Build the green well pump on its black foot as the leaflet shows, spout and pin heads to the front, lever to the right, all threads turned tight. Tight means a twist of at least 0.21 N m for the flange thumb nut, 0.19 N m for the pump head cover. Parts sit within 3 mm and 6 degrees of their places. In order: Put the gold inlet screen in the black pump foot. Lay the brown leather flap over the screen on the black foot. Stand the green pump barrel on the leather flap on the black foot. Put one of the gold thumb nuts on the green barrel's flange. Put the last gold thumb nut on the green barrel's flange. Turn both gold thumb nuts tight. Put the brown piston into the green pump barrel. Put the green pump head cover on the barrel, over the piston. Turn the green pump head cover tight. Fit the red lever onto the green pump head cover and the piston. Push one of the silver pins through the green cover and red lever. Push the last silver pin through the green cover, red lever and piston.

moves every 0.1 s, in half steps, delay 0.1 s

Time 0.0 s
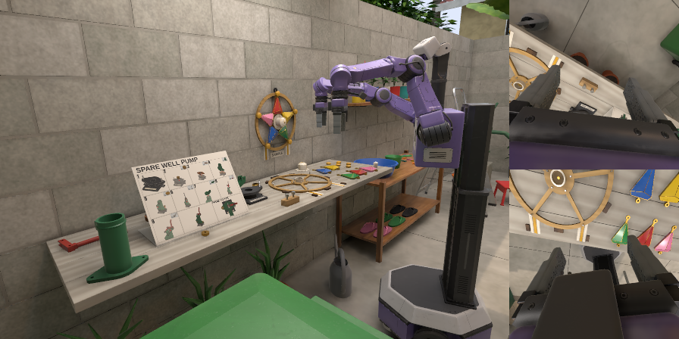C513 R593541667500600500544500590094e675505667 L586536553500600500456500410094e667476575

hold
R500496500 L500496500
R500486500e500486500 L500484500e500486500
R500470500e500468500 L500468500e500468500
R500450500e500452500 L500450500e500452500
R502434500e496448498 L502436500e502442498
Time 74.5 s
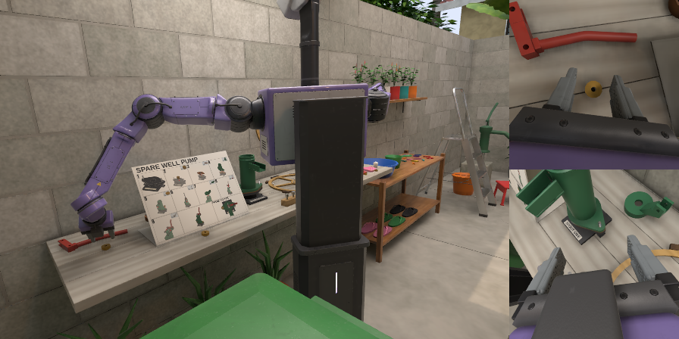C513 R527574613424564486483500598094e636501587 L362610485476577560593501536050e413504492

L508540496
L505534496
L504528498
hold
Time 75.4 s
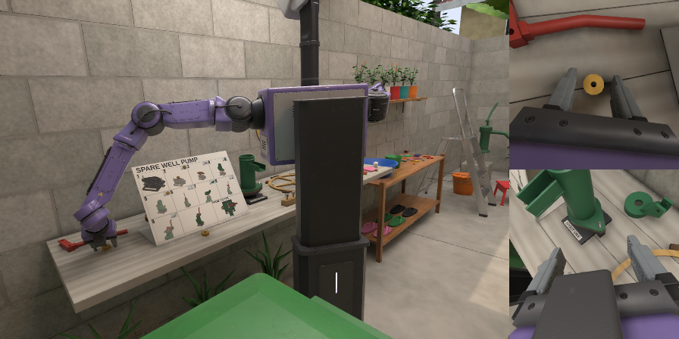C513 R527574613424564487483500598094e636501587 L363617484477577560593500536050e414510489

hold
hold
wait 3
L500492500500502500500
L502484501500506500500
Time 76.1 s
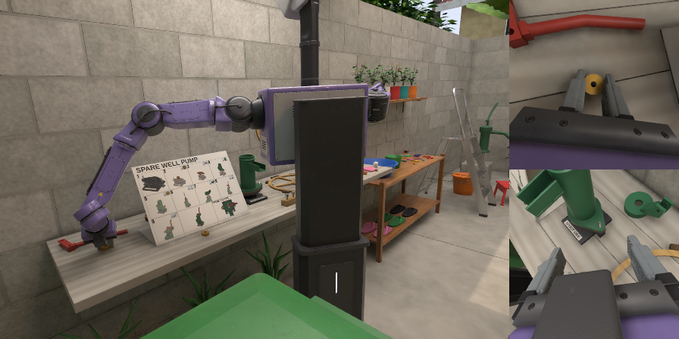C513 R527574613424564487483500598094e636501587 L363617484477577560593500536027e414510489

L500466503500510500500
L497448508500516500500
L488424521500522500500
L480404535500526500500
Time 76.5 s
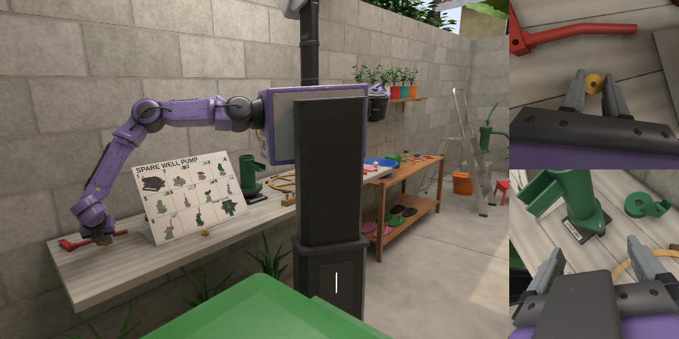C513 R527574612425564487483500598094e636501587 L363612485480577561595500531027e413507491

L473386555500532500500
L472374573500536500500
L480366589500544500500
L493364601500550500500
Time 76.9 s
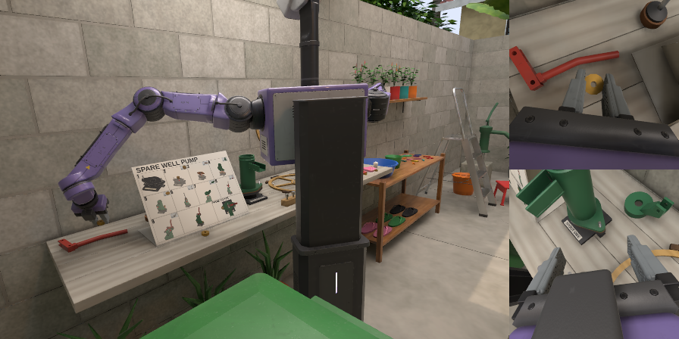C513 R527574612425564487483500598094e636501588 L359595494491577563599500514027e414498497

L513368608501556498500
L533374612501560498500
L553382617501560498500
L571390620500560500500
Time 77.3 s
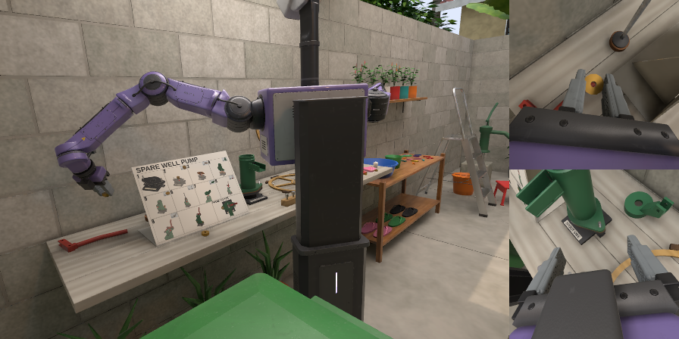C513 R527574612425564487483500598094e636501587 L362572513512577562598500481027e419482507

L587400622500558500500e554420576
L600410621501558498500e563424577
L611420617501556498500
L618428617501556498500
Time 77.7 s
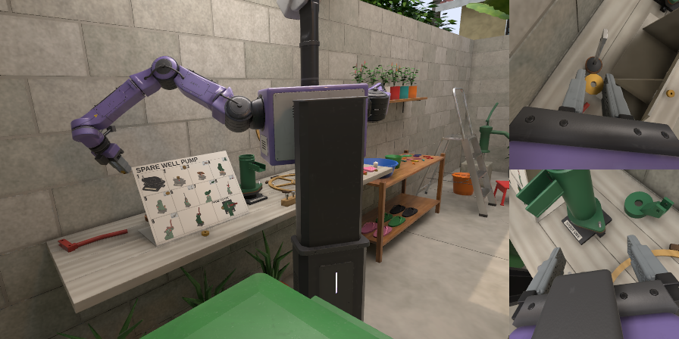C513 R527574613425564487483500598094e636501588 L376557532531577555587500451027e428470519

L623434613501554498500
L630440611501554498500e589444564
L634448609501552498500e593450562
L639456608501550498500e596456559
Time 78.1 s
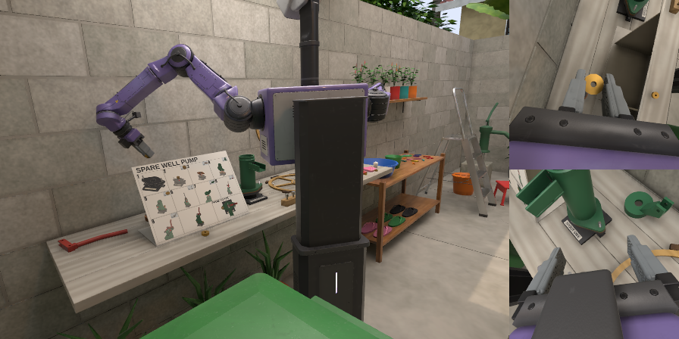C513 R527574612425564487483500598094e636501588 L395547549545577544570500428027e442460530

L642462607500550497500e597462550
L643466603500550497500e597466543
L644472601501550498500e596474537
L645476600501548498500e594478533
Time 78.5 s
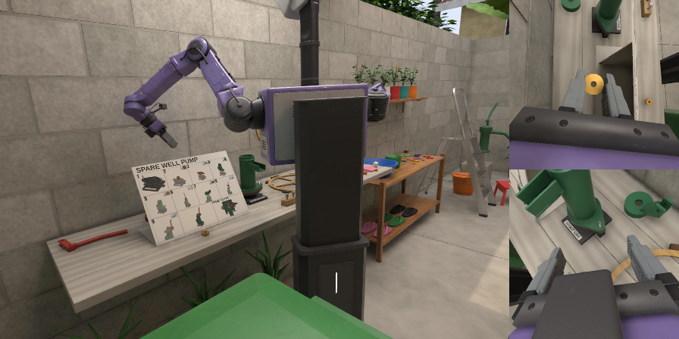C513 R527574613425564486483500598094e636501588 L417541566556577530548500412027e457454538

L649482598501548498500e591486531
L650488596501548498500e586490528
L651494594501550498500e581498529
L651498594501550498500e575504527
